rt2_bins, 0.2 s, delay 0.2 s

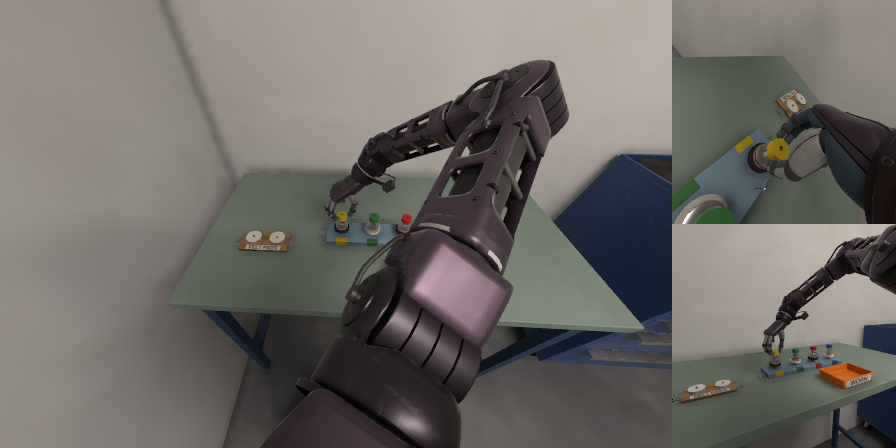R 292 -481 937, 0 0 -100, 76 65 0, 32, tips 13 18 105, 20 62 106, 5 62 105, -8 34 50, -18 33 45. Base. Head -61 46. Camera 88 -75 1371, 34 -61 -72, -88 -48 0

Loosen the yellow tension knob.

0 128 128 128 129 128 43 155 128 128 128 128 128 128 128 128 128 128 128 129 128 129 130 128 128 128 128 128
